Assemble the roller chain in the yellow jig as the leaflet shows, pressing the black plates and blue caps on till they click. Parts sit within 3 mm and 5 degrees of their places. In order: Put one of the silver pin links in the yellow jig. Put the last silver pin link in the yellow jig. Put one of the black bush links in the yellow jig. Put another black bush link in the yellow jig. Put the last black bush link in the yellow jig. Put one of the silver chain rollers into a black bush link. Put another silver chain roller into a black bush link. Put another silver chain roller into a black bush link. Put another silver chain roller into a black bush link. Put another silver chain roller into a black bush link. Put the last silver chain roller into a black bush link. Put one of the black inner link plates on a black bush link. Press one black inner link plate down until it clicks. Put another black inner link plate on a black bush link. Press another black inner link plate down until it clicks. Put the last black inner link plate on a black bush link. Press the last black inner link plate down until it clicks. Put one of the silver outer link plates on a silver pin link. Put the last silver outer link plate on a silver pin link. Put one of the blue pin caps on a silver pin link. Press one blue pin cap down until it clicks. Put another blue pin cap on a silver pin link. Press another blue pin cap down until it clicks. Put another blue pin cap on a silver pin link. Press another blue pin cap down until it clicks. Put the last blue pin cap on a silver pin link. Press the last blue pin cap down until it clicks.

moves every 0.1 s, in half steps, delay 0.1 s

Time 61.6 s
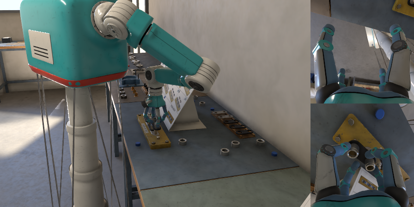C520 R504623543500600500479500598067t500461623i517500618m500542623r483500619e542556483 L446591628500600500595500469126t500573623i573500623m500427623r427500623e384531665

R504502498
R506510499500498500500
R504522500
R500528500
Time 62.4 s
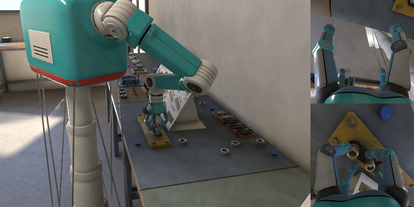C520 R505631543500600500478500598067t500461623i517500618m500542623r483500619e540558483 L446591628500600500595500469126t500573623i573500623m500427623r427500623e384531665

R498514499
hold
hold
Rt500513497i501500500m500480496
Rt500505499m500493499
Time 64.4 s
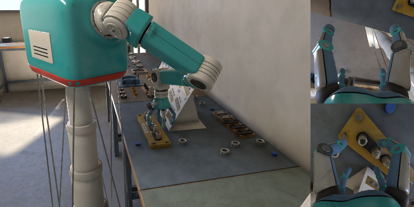C520 R512624542500600500484500599080t500453623i547500623m500547623r454500623e544553479 L446591629500600500595500469126t500573623i573500623m500427623r427500623e384531665

R606502476500528500500t500512500i488500500m500488500r512500500
R606506476500530500500t500503499i496500499m500496499r504500499
R603510476500530500500t500508498i490500498m500489498r510500498
R604514475498528499500t500502500i499500500m500498500r501500500
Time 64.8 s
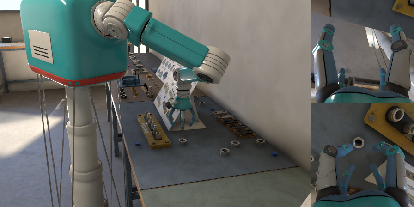C520 R535623537500600500506500600055t500466623i534500623m500535623r467500623e547545470 L446591628500600500595500469126t500573623i573500623m500427623r427500623e384531665

R604514475498528499500t500507499i492500499m500491499r508500499
R605512477501528498500t500500501i500500501m500500501r499500501
R605512477501528498500t500504499i493500499m500493499r506500499
R605512477500530500500t500498501i502500501m500502501r497500501
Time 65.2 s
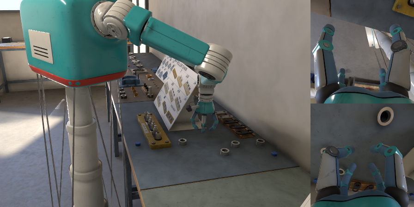C520 R558627533500600500528500596044t500471622i529500622m500528622r472500622e547543468 L446591628500600500595500469126t500573623i573500623m500427623r427500623e384531665

R602512478500528500500
R598514478499526497500
R577520481499522497500
R552524486499516497500
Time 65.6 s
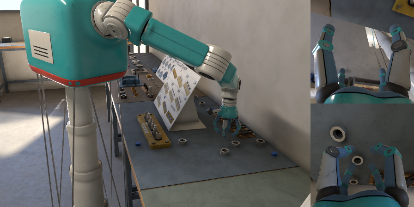C520 R581630529499600500547500588046t500470623i530500623m500530623r470500623e547544473 L446591628500600500595500469126t500573623i573500623m500427623r427500623e384531665

R526516493
R507504497500502500500
hold
hold
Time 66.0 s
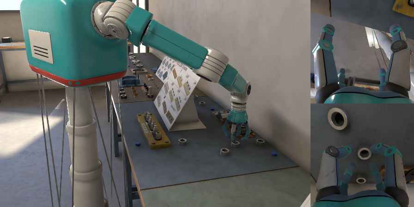C520 R589634527500600500554500584047t500470623i530500623m500530623r469500623e547547477 L446591629500600500595500469126t500573623i573500623m500427623r427500623e384531665

R498498499
hold
R501504503
R506516509
R507528512
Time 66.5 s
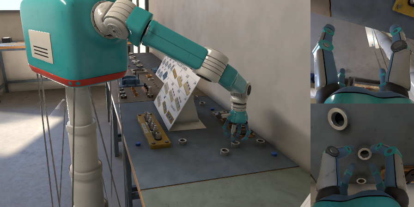C520 R589635527500600500554500584047t500470623i530500623m500530623r469500623e547547478 L446591628500600500595500469126t500573623i573500623m500427623r427500623e384531665

R503534507
R500526500499500497500
R499512497
hold
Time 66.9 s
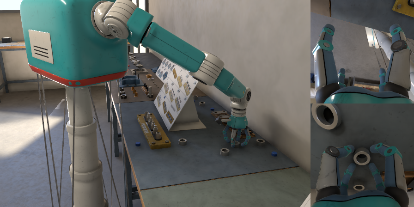C520 R590641529500600500554500584047t500470623i530500623m500530623r469500623e545552484 L446591629500600500595500469126t500573623i573500623m500427623r427500623e384531665

hold
R498496499t500509500i492500500m500494500r508500500
Rt500511500i489500500r511500500
Rt500506500i493500500
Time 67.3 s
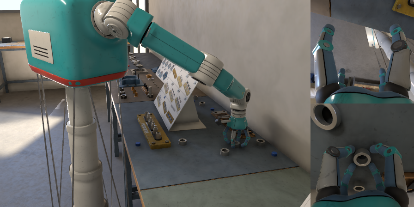C520 R590642529501600500554500584042t500473624i528500623m500528623r472500623e545552484 L446591629500600500595500469126t500573623i573500623m500427623r427500623e384531665

Rt500504500i495500500m500494500r505500500
Ri499500500m500496500r501500500
Rt500508497i489500496m500490496r510500496
Rt500514493i480500491m500482491r519500491
Rt500516492i477500489m500479489r522500489
Rt500514493i480500490m500481491r520500490
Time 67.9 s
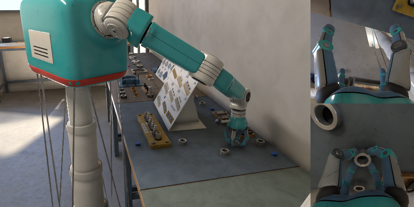C520 R590642529501600500554500584030t500480623i522500623m500523623r478500623e545552484 L446591628500600500595500469126t500573623i573500623m500427623r427500623e384531665

Rm500481491
Ri480500490r520500490
Rt500514493m500480490
hold
R498482499i479500489r521500489
R498456499e515472476
R478444505500490500500e518462461
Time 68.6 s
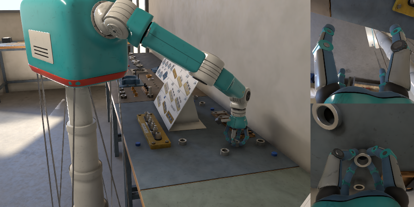C520 R590640529501600500554500584029t500480623i521500623m500523623r479500623e545551483 L446591629500600500595500469126t500573623i573500623m500427623r427500623e384531665

R438450515502472501500
R408464521501458503500t500515493i478500489m500479490
R398474525499454502500
R396478525500452500500
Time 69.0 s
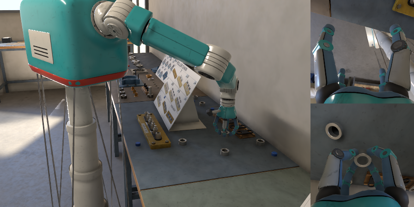C520 R575630532500600500533500594029t500480623i521500623m500523623r479500623e548544474 L446591628500600500595500469126t500573623i573500623m500427623r427500623e384531665

R396480525502452501500
R396480525501452503500
R396480525499452502500
R397478526502452501500
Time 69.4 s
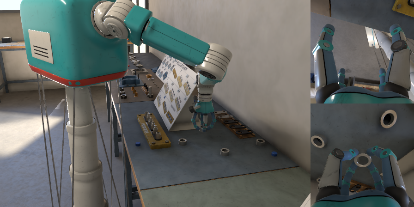C520 R553627537501600500497500600029t500480623i521500623m500523623r479500623e548543471 L446591628500600500595500469126t500573623i573500623m500427623r427500623e384531665

R397478526502452501500e503504521
R396480525500452500500e503508533
R396480525500452500500
R398484532499452502500
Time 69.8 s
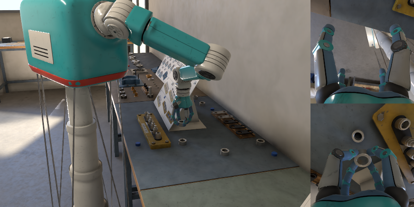C520 R530623542501600500461500592029t500480623i521500623m500523623r479500623e548544475 L446591628500600500595500469126t500573623i573500623m500427623r427500623e384531665

R405490544501450503500
R416494560501448503500
R431496577500450500500
R442498589500450500500
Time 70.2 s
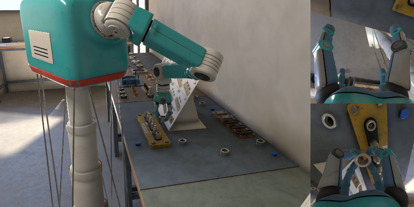C520 R510621553500600500429500570029t500480623i521500623m500523623r479500623e546549489 L446591628500600500595500469126t500573623i573500623m500427623r427500623e384531665

R449498593500450500500
R458504583500458500500
R471518560502470501500
R483520534502482501500
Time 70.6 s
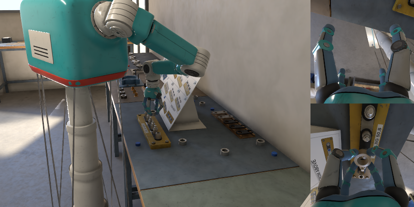C520 R500623572500600500410500543029t500480623i521500623m500523623r479500623e540551511 L446591629500600500595500469126t500573623i573500623m500427623r427500623e384531665

R492508512
hold
hold
R499506494
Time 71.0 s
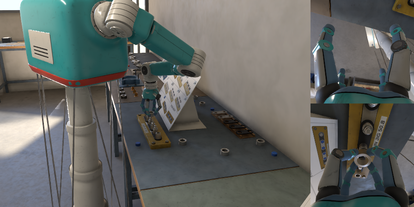C520 R498625575500600500408500538029t500480623i521500623m500523623r479500623e537553516 L446591628500600500595500469126t500573623i573500623m500427623r427500623e384531665

R497516493
R497528493
R498534496
R498536499
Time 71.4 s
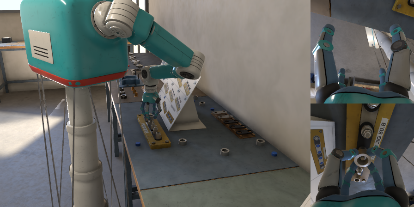C520 R498630574500600500408500538029t500480623i521500623m500523623r479500623e536554515 L446591628500600500595500469126t500573623i573500623m500427623r427500623e384531665

R498532499t500514493i479501489m499480490r520501490
R498518496
R498504496
Ri478501489m499479490r521501490
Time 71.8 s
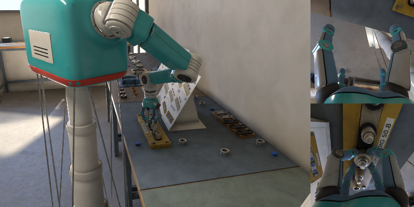C520 R498636574500600501408500538029t500480623i521500623m500523623r479500623e533558515 L446591629500600500595500469126t500573623i573500623m500427623r427500623e384531665

Ri478501488m499479489r521501489
Rt500511495i483501492m499483493r517501493
Rt500504499i494500498m500494498r506500498
Rt500499500i501500500m500501500r499500500
Rt500498500i502500500m500502500r498500500
Rt500497500i503500500m500503500r497500500
Rt500496500i504500500m500504500r497500500
R500498500t500493500i506500500m500506500r494500500
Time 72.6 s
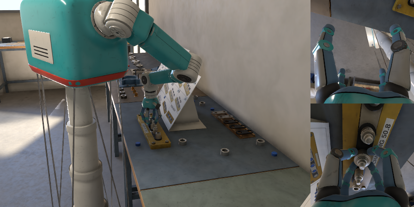C520 R498636574500600501408500538034t500478623i523500623m500525623r475500623e533558515 L446591628500600500595500469126t500573623i573500623m500427623r427500623e384531665

R500498500m500503500
Rr497500500
hold
R498492499
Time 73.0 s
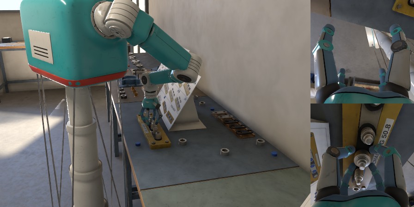C520 R498636574500600500408500538045t500471623i528500623m500530623r470500623e533558515 L446591628500600500595500469126t500573623i573500623m500427623r427500623e384531665

R500470500
R502448497
R512438474500502500500
R524442449500506500500t500499500i502500500m500501500r499500500
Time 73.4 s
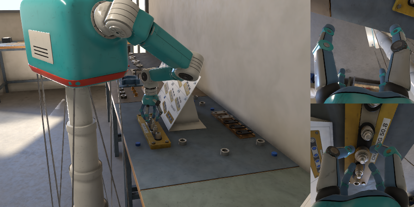C520 R498630574500600501408500538045t500471623i529500623m500530623r470500623e536555515 L446591628500600500595500469126t500573623i573500623m500427623r427500623e384531665

R536464426500508500500
R545486412500508500500e539474418
R552498408498510499500t500499500
R558498411497510501500
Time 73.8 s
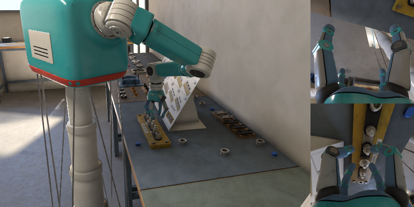C520 R506622559500600501410500543047t500470623i531500623m500530623r470500623e545549501 L446591628500600500595500469126t500573623i573500623m500427623r427500623e384531665

R564498420499510502500
R573502428500510500500
R575520436500510500500
R569540449500508500500
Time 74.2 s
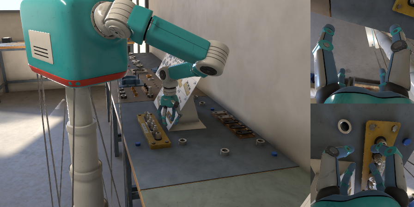C520 R520623542500600500413500550048t500469623i531500623m500530623r469500623e550542481 L446591628500600500595500469126t500573623i573500623m500427623r427500623e384531665

R551548466
R529546481498502499500
R510528492
hold
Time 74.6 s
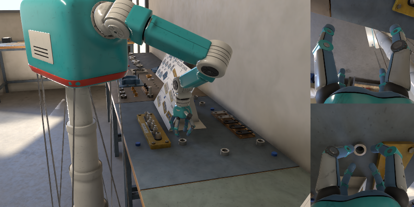C520 R532633534500600500416500554048t500469623i531500623m500530623r469500623e549542474 L446591628500600500595500469126t500573623i573500623m500427623r427500623e384531665

hold
hold
hold
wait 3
R501512503
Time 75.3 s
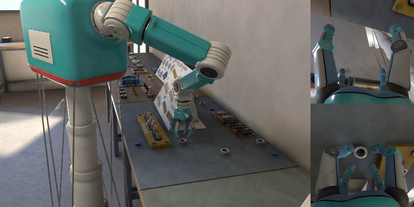C520 R532634534500600500416500554048t500469623i531500623m500530623r469500623e549543474 L446591628500600500595500469126t500573623i573500623m500427623r427500623e384531665

R504528505502500501500
R503536502
R500534500
R500518500
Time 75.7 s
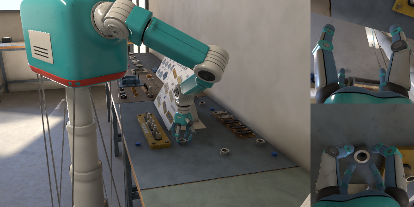C520 R533640535499600500416499554048t500469623i531500623m500530623r469500623e547546475 L446591628500600500595500469126t500573623i573500623m500427623r427500623e384531665

R498504499
R498498499
Rt500505500i496500500m500495500r505500500
Rt500509500i491500500m500491500r509500500
Rt500505499i492500498m500492498r508500498
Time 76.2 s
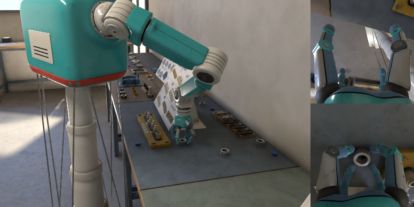C520 R533642535500600500416499554044t500471623i530500623m500529623r471500624e547548476 L446591628500600500595500469126t500573623i573500623m500427623r427500623e384531665

Rt500503500i497500500m500497500r503500500
Rt500505500i495500500m500496500r505500500
Ri497500501
Rt500501500i496500500r504500500
Rt500506497i491500496m500490496r509500496
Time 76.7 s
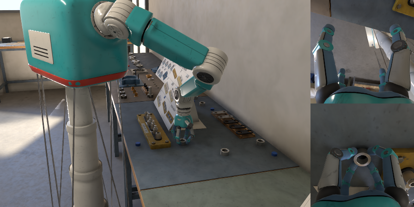C520 R533642535500600500416499554032t500477624i523500624m500523624r477500624e547547476 L446591628500600500595500469126t500573623i573500623m500427623r427500623e384531665

Rt500512494i483500492m500482491r518500491
Rt500515492i480500489m500479488r521500488
Rt500516492i478500489m500478488r522500488
Ri478500488m500478488r523500488
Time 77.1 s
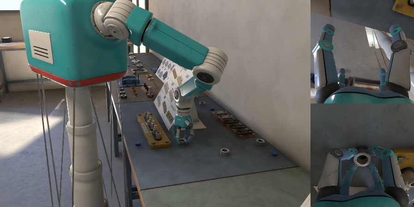C520 R533642535500600500416499554029t500479623i522500622m500521622r479500623e547548476 L446591628500600500595500469126t500573623i573500623m500427623r427500623e384531665

hold
R500492500
R500470500
R496444502
R474426514500496500500
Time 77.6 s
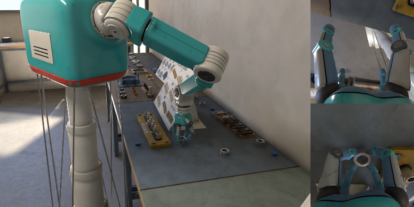C520 R533638535500600500416500554029t500479623i522500622m500521622r479500623e547546476 L446591628500600500595500469126t500573623i573500623m500427623r427500623e384531665

R451420528500492500500
R435430539500490500500
R421450544500488500500
R413472546500486500500e494520568
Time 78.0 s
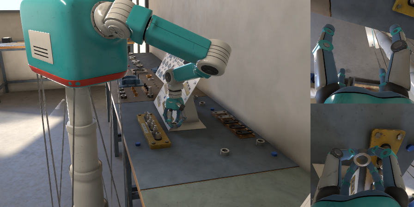C520 R522623541500600500412500548029t500478623i521500622m500521622r479500623e550541478 L446591628500600500595500469126t500573623i573500623m500427623r427500623e384531665

R410490544500484500500
R427510532500488500500
R453522517500492500500
R478516505
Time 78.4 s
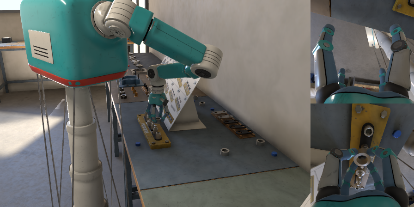C520 R504623549500600500408500540029t500479623i521500622m500521622r479500623e547548492 L446591629500600500595500469126t500573623i573500623m500427623r427500623e384531665

hold
hold
hold
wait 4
R498512499
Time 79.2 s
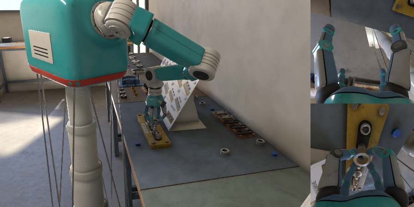C520 R503625549500600500408500539029t500478623i521500622m500521622r479500623e545550494 L446591628500600500595500469126t500573623i573500623m500427623r427500623e384531665

R498526499
R498532499
R501532498
R499534497
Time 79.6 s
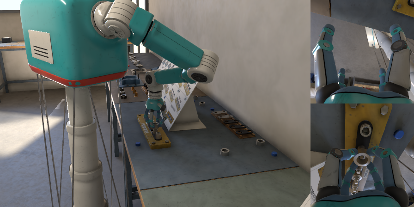C520 R503630549500600500408500539029t500478623i521500622m500521622r479500623e544552494 L446591628500600500595500469126t500573623i573500623m500427623r427500623e384531665

R499530497
R498516499
R497504498
hold
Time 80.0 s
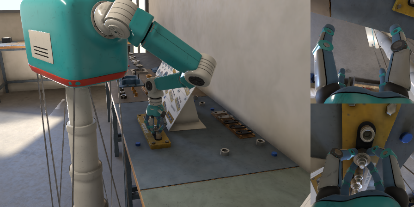C520 R503636550500600500408500539029t500478623i521500622m500521622r479500623e542555494 L446591629500600500595500469126t500573623i573500623m500427623r427500623e384531665

hold
Rt500508497i488500495m500488495r512500495
Rt500501500i499500500m500499500r501500500
Rt500498500i501500500m500501500r499500500
Rt500497500i503500500m500503500r498500500
Rt500497500i504500500m500504500r497500500
Rt500495500i505500500m500506500r495500500
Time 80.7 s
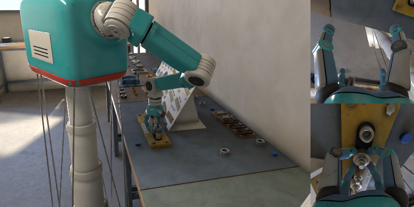C520 R503636549500600500408500539034t500475623i523500623m500523623r476500623e542555494 L446591628500600500595500469126t500573623i573500623m500427623r427500623e384531665

Rr494500500
Ri503500500r496500500
hold
hold
R500482500i501500500
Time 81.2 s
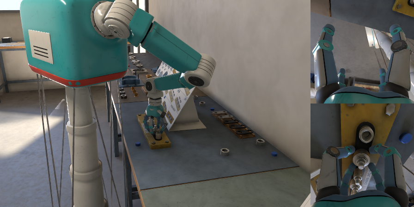C520 R503636549500600500408500539044t500471623i528500623m500528623r471500623e542555494 L446591628500600500595500469126t500573623i573500623m500427623r427500623e384531665

R500456500
R514438493500510500500
R539438477500528500500
R562454464500544500500t500498500i502500500m500502500r499500500
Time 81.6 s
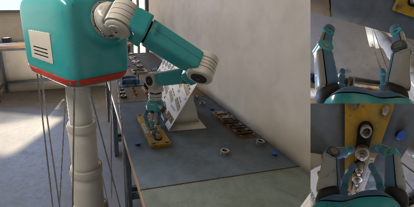C520 R504629549500600500409500541044t500471623i529500623m500529623r471500623e544552493 L446591629500600500595500469126t500573623i573500623m500427623r427500623e384531665

R578478453500556500500
R584496447500562500500
R587502447498564499500r499500500
R589506448498564499500
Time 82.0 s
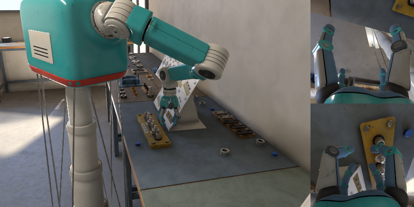C520 R520623540499600500432499574048t500469623i530500623m500530623r470500623e548544477 L446591628500600500595500469126t500573623i573500623m500427623r427500623e384531665

R589510448501564498500
R587512447501564498500
R587514447498564499500
R589514448498564499500
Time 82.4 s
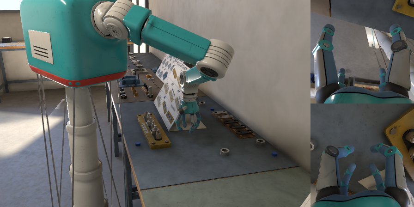C520 R540625529500600500475500597048t500469623i531500623m500531623r469500623e548539464 L446591628500600500595500469126t500573623i573500623m500427623r427500623e384531665

R587514449501564498500e496486473
R586514448501562498500
R587514447498564499500
R575518453498556499500
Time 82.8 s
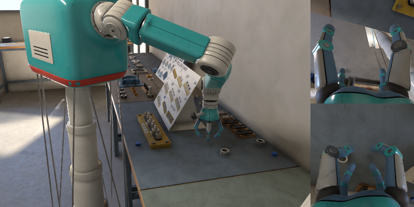C520 R560629518500600500523500597048t500469623i531500623m500531623r469500623e546537458 L446591628500600500595500469126t500573623i573500623m500427623r427500623e384531665

R553524465500540500500
R532520480501524498500
R512510493
hold
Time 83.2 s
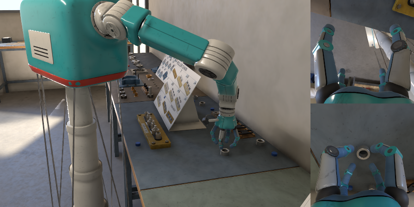C520 R573634511500600500554500584048t500469623i531500623m500531623r469500623e545539457 L446591628500600500595500469126t500573623i573500623m500427623r427500623e384531665

hold
hold
hold
R504510505
R506526509499500502500
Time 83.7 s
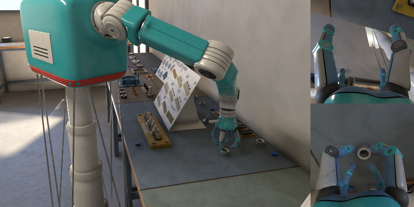C520 R573634511500600500554500584048t500469623i531500623m500531623r469500623e545539457 L446591628500600500595500469126t500573623i573500623m500427623r427500623e384531665

R505534508
R501532503
R498520499
hold
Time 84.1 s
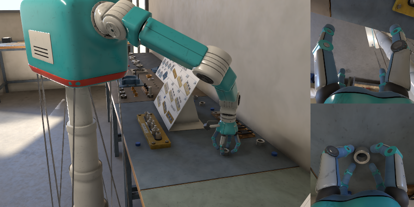C520 R575641512499600500554501584048t500469623i531500623m500531623r469500623e545545462 L446591629500600500595500469126t500573623i573500623m500427623r427500623e384531665

hold
Rt500504500i497500500m500496500r505500500
Rt500511500i489500500m500489500r511500500
Rt500505499i494500499m500494499r507500498
